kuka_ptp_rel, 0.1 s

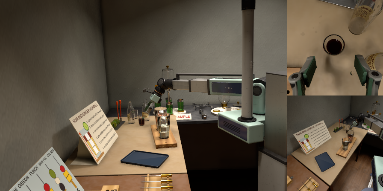R joints -29 88 121 124 29 -67 -58, 686 473 101, 9 57 -82, 99 -16 0, 68. Torso joints 685. Base. Camera -1237 1023 614, 95 -26 -20, -28 -96 -6

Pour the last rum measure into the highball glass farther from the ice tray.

PTP_REL {A1 -0.45, A2 -0.69, A3 2.1, A4 2.2, A5 -0.01, A6 0.81, A7 0.07}
